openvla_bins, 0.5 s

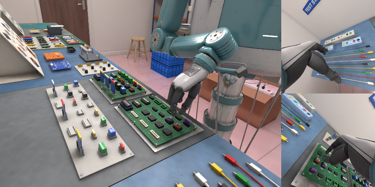R 107 51 519, -17 90 41, -86 7 -50, 4, tips 15 34 124, 16 61 125, 6 45 68. L 301 -38 212, -5 88 47, 40 -41 82, 96, tips 15 12 123, 21 -106 124, 4 -106 125. Base. Camera 356, 5 -88 -47

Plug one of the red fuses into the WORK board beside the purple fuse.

49 149 89 127 133 127 13 128 127 129 128 128 128 128 128 131 128 128 128 128 128 128 255 128 128 128 128 128 128 128 128 128 128 128 128
